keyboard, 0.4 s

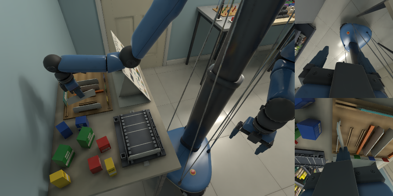R -332 643 572, 21 97 9, -58 5 81, 2. L 416 608 296, 0 100 0, -76 0 65, 94. Base. Camera 762, 2 76 66, 100 -3 0

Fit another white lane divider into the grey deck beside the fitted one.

R> d26 r32 s65 k4 q35 j4 x2
